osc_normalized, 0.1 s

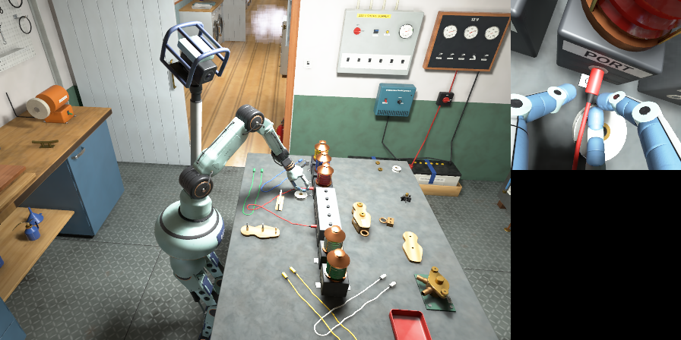R 509 315 46, 60 -11 -79, -17 -98 1, 20, tips 0 -32 147, 8 5 147, -10 6 148. Base. Camera 352 -1206 1196, -7 82 -57, 100 9 1

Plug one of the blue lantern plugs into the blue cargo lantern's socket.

[0.000, 0.000, 0.003, 0.000, 0.000, 0.000, 0.74, 0.000, 0.000, 0.000, 0.000, 0.000, 0.000, 0.000, 0.000, 0.000, 0.000, 0.000, 0.000]
